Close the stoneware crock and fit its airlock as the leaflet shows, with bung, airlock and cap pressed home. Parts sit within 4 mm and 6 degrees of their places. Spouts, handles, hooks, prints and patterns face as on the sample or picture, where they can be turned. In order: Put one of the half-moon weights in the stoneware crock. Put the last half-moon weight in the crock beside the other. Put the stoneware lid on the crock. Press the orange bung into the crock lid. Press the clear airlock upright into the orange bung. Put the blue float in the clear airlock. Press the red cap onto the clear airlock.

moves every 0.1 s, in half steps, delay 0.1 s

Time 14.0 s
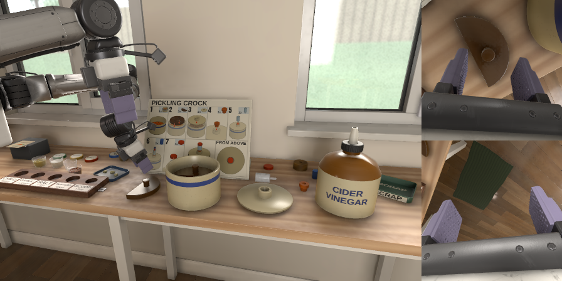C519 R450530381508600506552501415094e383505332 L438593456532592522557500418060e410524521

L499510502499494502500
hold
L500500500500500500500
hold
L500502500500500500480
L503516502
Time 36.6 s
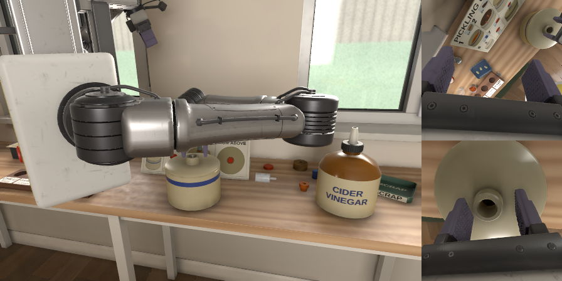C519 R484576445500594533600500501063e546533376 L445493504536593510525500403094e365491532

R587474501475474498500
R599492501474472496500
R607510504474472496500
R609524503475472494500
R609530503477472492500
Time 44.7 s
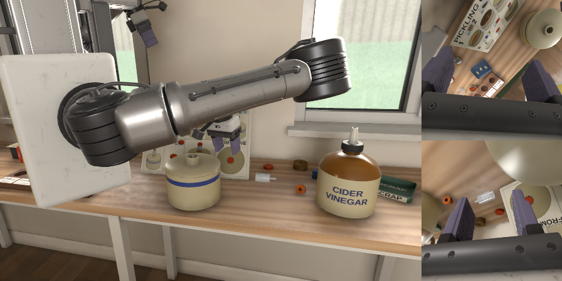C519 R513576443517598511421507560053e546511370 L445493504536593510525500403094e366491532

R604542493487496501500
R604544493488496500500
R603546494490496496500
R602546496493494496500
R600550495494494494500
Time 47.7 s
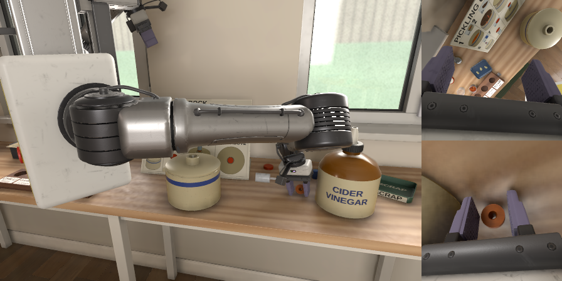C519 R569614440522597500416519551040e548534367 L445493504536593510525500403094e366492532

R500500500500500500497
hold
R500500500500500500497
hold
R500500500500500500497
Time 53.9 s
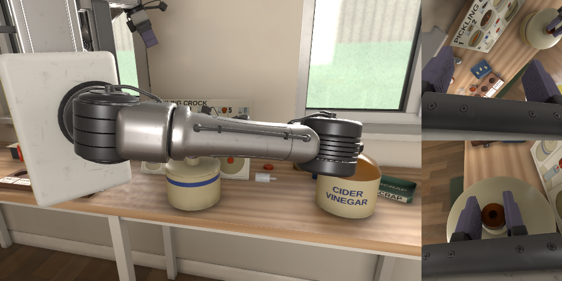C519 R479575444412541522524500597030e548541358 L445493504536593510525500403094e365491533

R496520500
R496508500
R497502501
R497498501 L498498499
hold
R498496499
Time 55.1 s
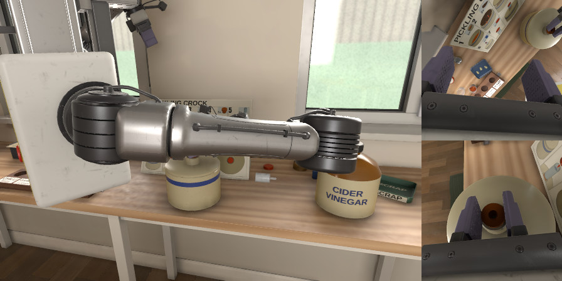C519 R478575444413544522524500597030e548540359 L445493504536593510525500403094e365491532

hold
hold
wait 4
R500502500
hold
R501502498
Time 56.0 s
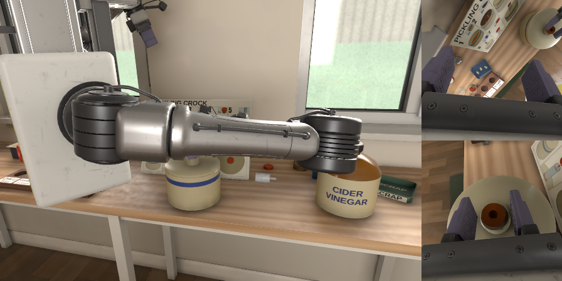C519 R478575444413544522524500597046e548540359 L445493504536593510525500403094e365491532

hold
hold
hold
R506494502499500497500
R515490502498500492523
R532488506496500483500e505452503
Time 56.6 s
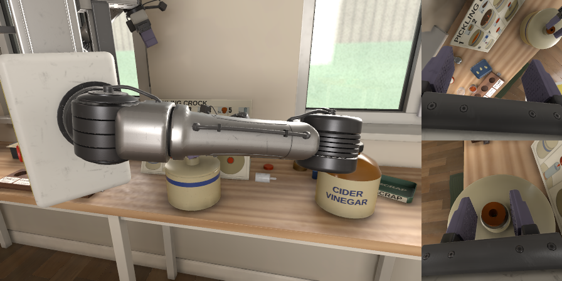C519 R479574444413545522524500597046e548540359 L445493504536593510525500403094e365491532

R548490509494500475500e504442509
R569498515492500469500e504442512
R581510518491500466500e499452516
R585522523490500463500e497456524
R588532525490500463500e495460530
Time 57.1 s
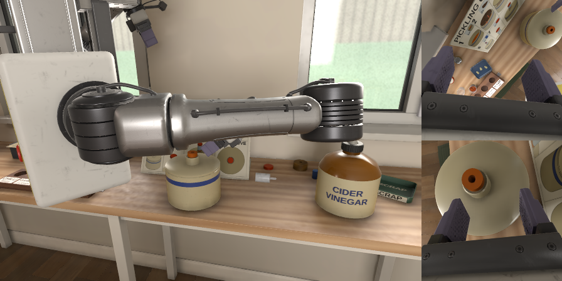C519 R496574447428567518524500597069e549527361 L445493504536593510525500403094e365491532

R587536527490502463500e494468532
R586536529491502461500
R582542531491500461500
R582542531491500461500
R581546533490500463500
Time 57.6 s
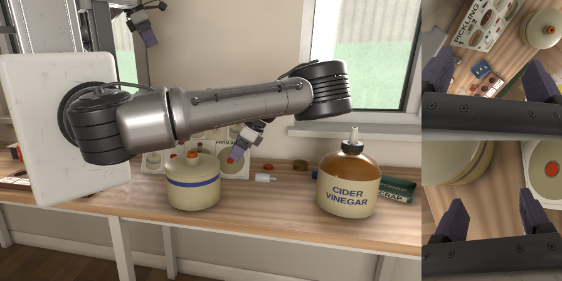C519 R518584455454588512525500597069e547519370 L445493504536593510525500403094e365491532

R578548533490500463500e484490556
R573552534491500461500
R570554532491500461500
R558554528491500466500
R544548521494500472500
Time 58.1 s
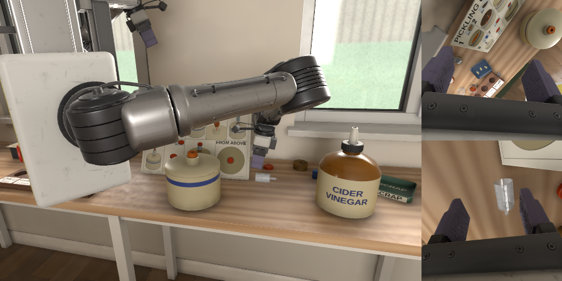C519 R538597463486599503525500597069e543518385 L445493504536593510525500403094e365491532

R526538514496500481500
R515528507497500486500
R507514504
hold
hold
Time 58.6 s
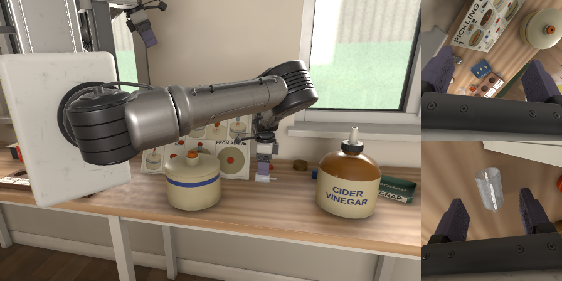C519 R544604466500600500525500597069e540521393 L445493504536593510525500403094e365491532

hold
R498516499500502500480
R499532497
R498544496
R499544497
R500536500
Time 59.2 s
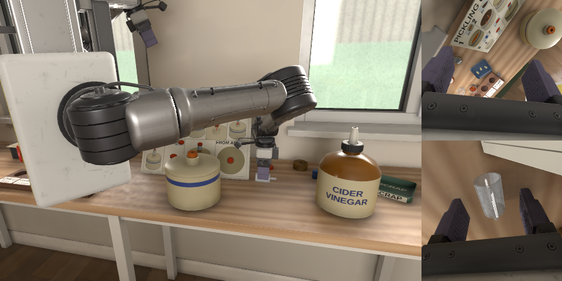C519 R544610465500600500526500597069e539525394 L445493504536593510525500403094e365491532

R500524500500500500466
R500512500
R500502500
hold
hold
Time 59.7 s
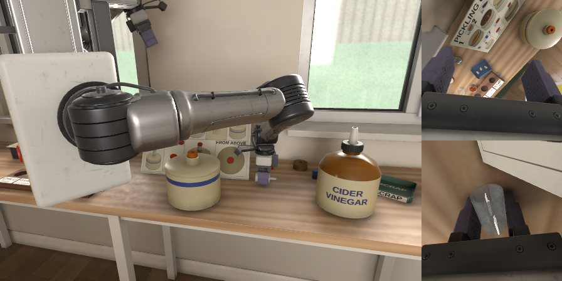C519 R544615465500600500526500597033e539528395 L445493504536593510525500403094e365491532

hold
R500492500502500504494
R497484501504500509500
R496470500504502517500
R491456499506504525500e511488476 Le500500500
R486442500508504531500
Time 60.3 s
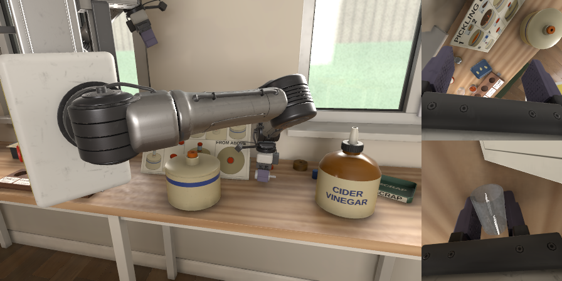C519 R543612465493600502527500596033e540528392 L445493504536593510525500403094e365491532

R482436498511506535500
R475434494512506536500
R469434492511506538500
R465434492511506538500
R459436490512506536500
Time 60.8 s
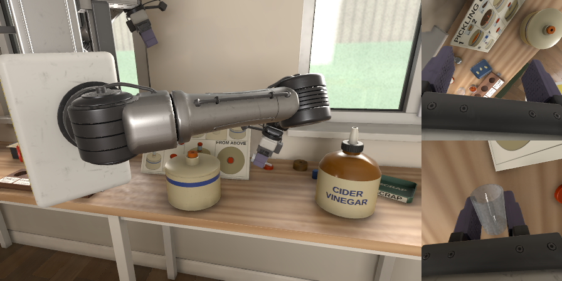C519 R538595464463592512532500595033e544526382 L445493504536593510525500403094e365491532

R454438487514506537500
R449442484514506537500
R442444482514506537500e511508453
R439446480514504537500
R436450478514506537500
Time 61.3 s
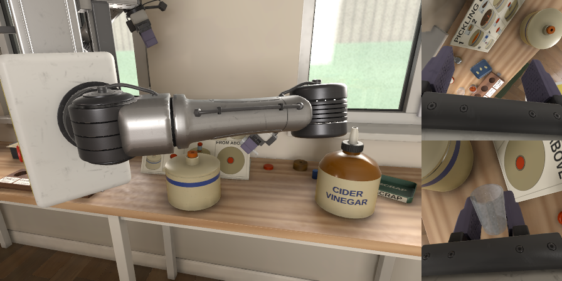C519 R525579461436573526537500593033e548528369 L445493504536593510525500403094e365491532

R431454478514506537500
R427458477515506536500
R425462476515506536500
R423466472517506537500
R421468471518506535500e496544455
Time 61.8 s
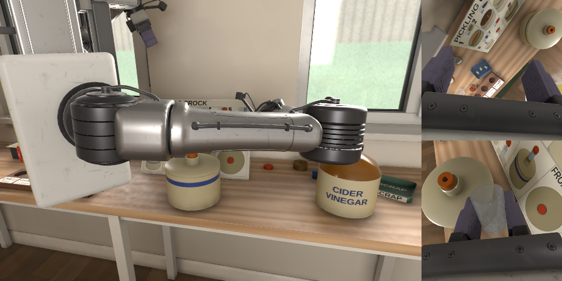C519 R506567455419544538542500591033e549536356 L445493504536593510525500403094e365491532

R417474471518508535500e492548460
R417480471516508534500
R426490472516506531500
R440498476514506526500
R457504485510504518500
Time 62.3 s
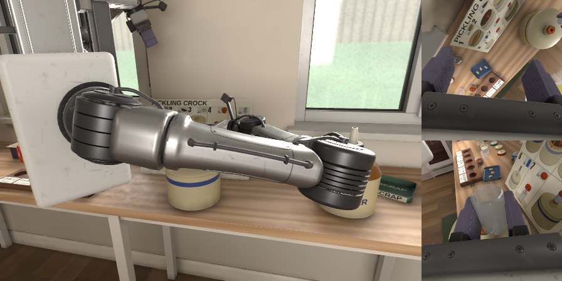C519 R485561447413511548548500588033e546550346 L445493504536593510525500403094e365491532

R473508490507502511500
R488510497
R497512498501500503500
hold
hold
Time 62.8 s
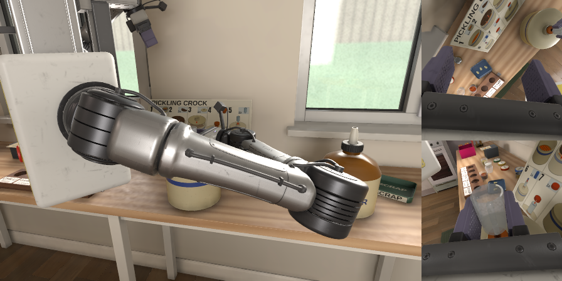C519 R478563445413500550550500587033e543559344 L445493504536593510525500403094e365491532

hold
R497506501
R497510501
R497512501
R500514500500500500490
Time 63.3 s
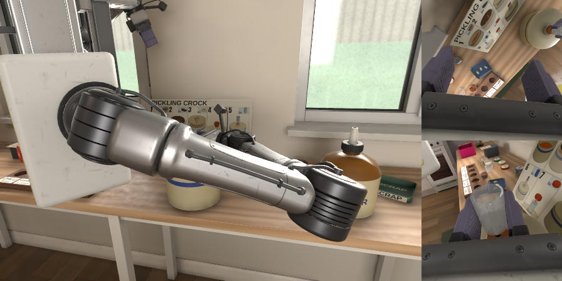C519 R478564445413500550550500587033e543560344 L445493504536593510525500403094e365491532

R500518500
R500522500
R500522500
R500520500
R500518500
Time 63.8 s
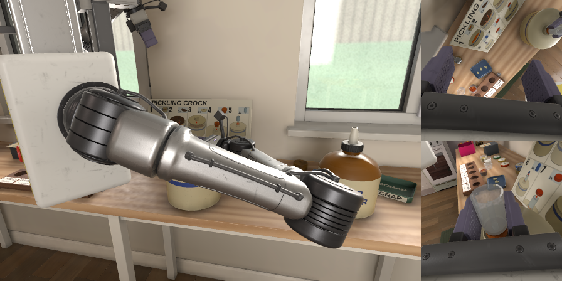C519 R478569445413499550550500587032e542563344 L445493504536593510525500403094e365491532

R500518500e499502502
R500522500
R500524500
R500526500
hold
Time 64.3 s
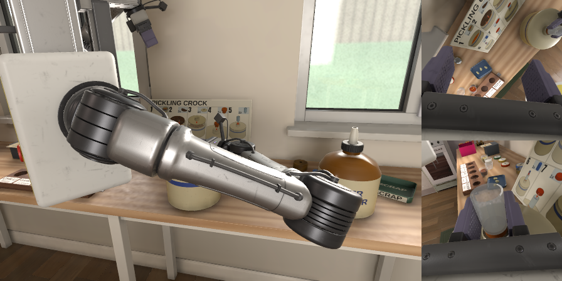C519 R478570445413498549549500587032e541564344 L445493504536593510525500403094e365491533

hold
R502516501
R500508500
R502502501
R500498500
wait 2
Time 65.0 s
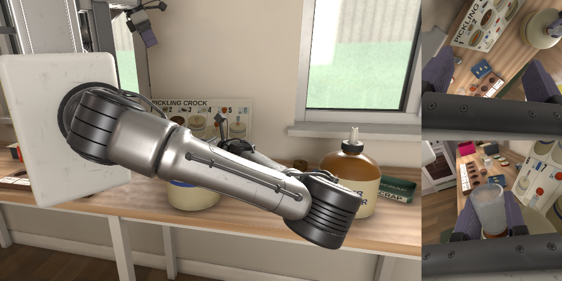C519 R478570445413499550550500587032e542564344 L445493504536593510525500403094e365491532

R501498498498500499516
R501500498
hold
hold
hold
hold
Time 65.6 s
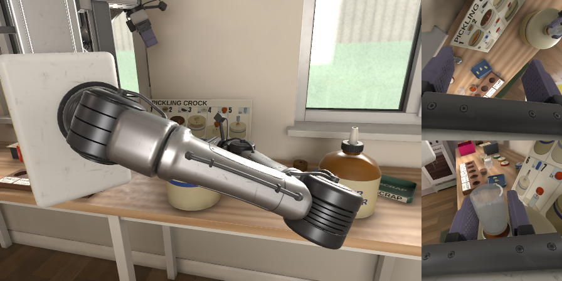C519 R478570445413499550550500587045e542563343 L445493504536593510525500403094e365491532

hold
hold
R507490497500500500510
R513478494
R527462491498504496500
R541452488496508491500
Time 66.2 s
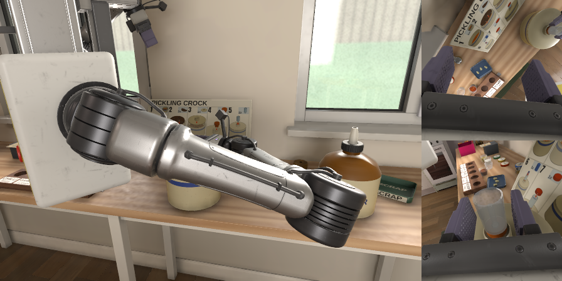C519 R479568444413500550550500587049e542562343 L445493504536593510525500403094e365491532

R554446489491514485500
R562446492487518483500
R567452495485522479500e514404464
R569462499483524478500
R573470504481526478500
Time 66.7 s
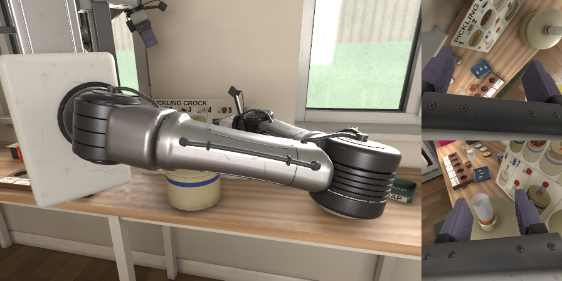C519 R495554442424519562563500578058e546543334 L445493504536593510525500403094e365491532

R580478508480526480500
R584486513478526479500
R586494514477528481500
R586502517477528483500e497434508
R587508520477528483500e498438515
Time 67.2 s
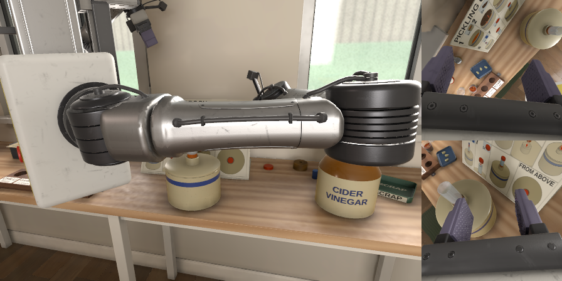C519 R517550444446544572580501560058e546522330 L445493504536593510525500403094e365491532

R589514524476528485500e498444525
R591520525478528486500e497448534
R588526525477530488500
R587532527476530489500
R588536530477530492500
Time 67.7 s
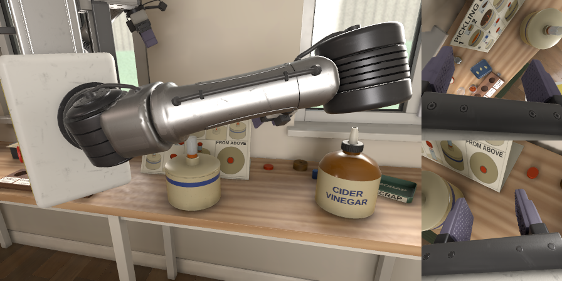C519 R541555450472565571593501537058e546508337 L445493504536593510525500403094e365491532

R588542530477530492500
R585546530478532493500
R585550530477532495500
R584554532478534498500
R583560534479534499500
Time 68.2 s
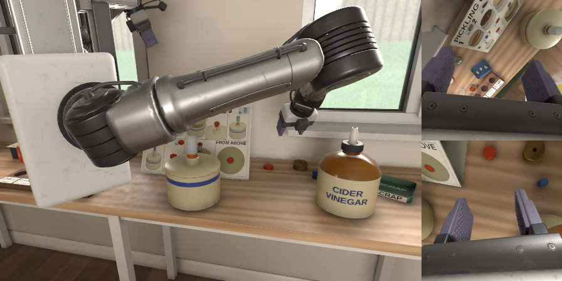C519 R564566458494580560600500509058e545502354 L445493504536593510525500403094e365491532

R580566534481534500500e499534584
R576570534481534500500e500558578
R573576534482536503500
R568580534483536504500
R558578532486532503500
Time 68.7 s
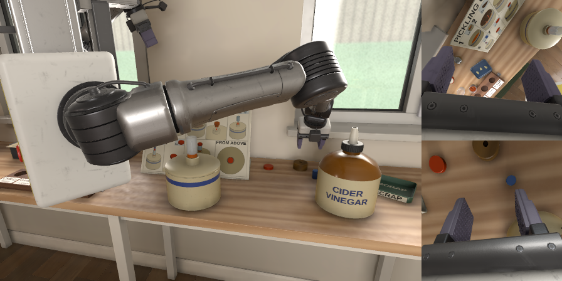C519 R585583467510589545597500477058e545512376 L445493504536593510525500403094e365491532

R543570525489526502500e478580572
R527554517493520503500
R515540507496514502500
R505520503
R501510503
